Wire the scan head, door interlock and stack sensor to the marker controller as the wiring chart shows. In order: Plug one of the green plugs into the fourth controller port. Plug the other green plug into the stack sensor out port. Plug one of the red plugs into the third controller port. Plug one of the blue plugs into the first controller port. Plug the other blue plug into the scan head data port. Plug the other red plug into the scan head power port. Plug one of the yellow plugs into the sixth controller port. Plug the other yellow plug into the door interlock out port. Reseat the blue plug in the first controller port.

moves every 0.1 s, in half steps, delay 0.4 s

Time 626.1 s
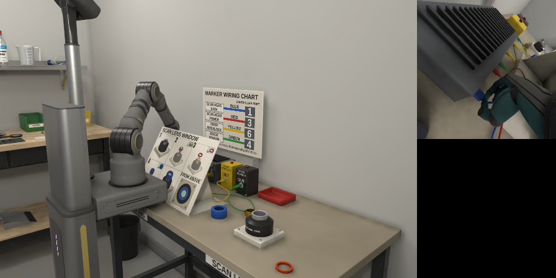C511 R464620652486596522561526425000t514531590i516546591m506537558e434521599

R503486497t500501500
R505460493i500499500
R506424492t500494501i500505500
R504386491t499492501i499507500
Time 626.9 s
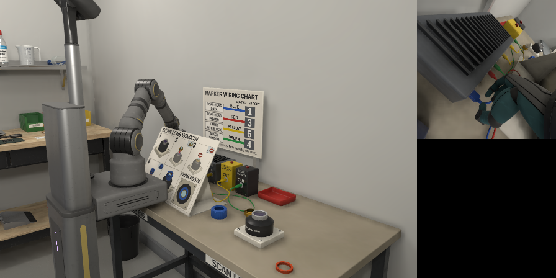C511 R464614651486596522561526426010t514524591i515555592m506537562e433519597

R496380500
R496404500
R498432499
hold
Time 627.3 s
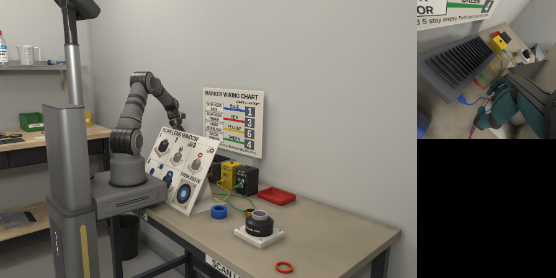C511 R464590651486596523561526426018t514518591i514560592m506537562e431511589

hold
hold
hold
hold
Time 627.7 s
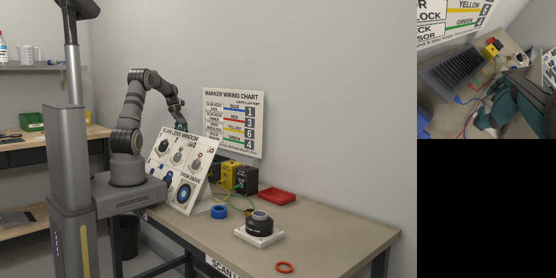C511 R463575651486596522561526426018t513518590i514560592m506537562e430508584

hold
hold
hold
hold
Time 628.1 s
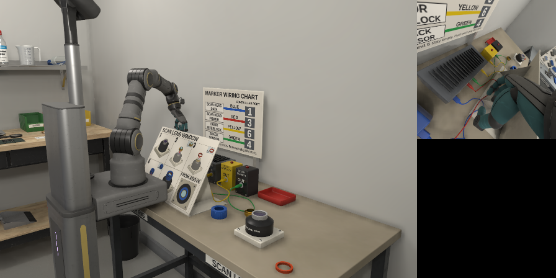C511 R463574651486596522561526425018t513518590i514560592m506537562e429507584

hold
hold
hold
hold
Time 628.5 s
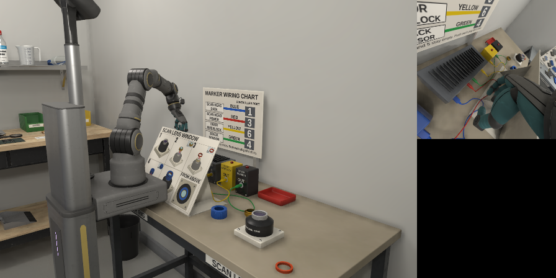C511 R463574651486596522561526425018t513518590i514560592m506537562e429507584

done
